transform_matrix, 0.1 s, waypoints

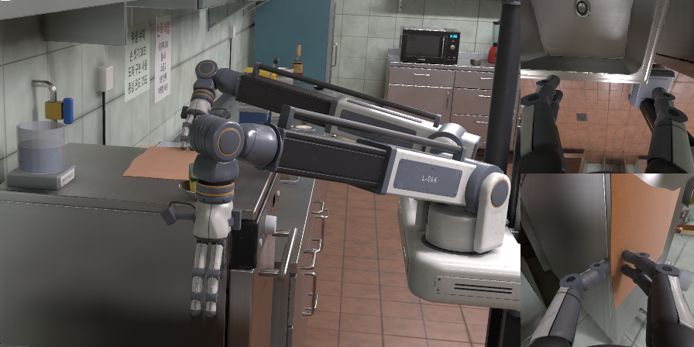R 688 -147 1164, 4 72 -69, 0 69 72, 11, tips 0 -1 145, 12 28 147, -12 28 147. L 491 624 1129, 0 0 -100, 0 -100 0, 126, tips 0 75 145, 12 -74 147, -12 -74 147. Camera 293 1806 1632, 11 -96 -25, -99 -12 4
right matrix: -0.999 -0.002 0.037 0.688 0.026 0.693 0.720 -0.147 -0.027 0.721 -0.693 1.164; gripper: 0.011; thumb: 0.000 -0.001 0.145; index: 0.012 0.028 0.147; middle: -0.012 0.028 0.147
left matrix: 1.000 0.000 -0.001 0.491 0.000 -1.000 -0.001 0.624 -0.001 0.001 -1.000 1.129; gripper: 0.126; thumb: 0.000 0.075 0.145; index: 0.012 -0.074 0.147; middle: -0.012 -0.074 0.147

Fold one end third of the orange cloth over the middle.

right matrix: -0.999 -0.001 0.036 0.688 0.025 0.696 0.718 -0.147 -0.026 0.718 -0.696 1.164; gripper: 0.000; thumb: 0.000 0.014 0.136; index: 0.012 0.014 0.143; middle: -0.012 0.013 0.143
left matrix: 1.000 0.000 -0.001 0.491 0.000 -1.000 0.000 0.625 -0.001 0.000 -1.000 1.129
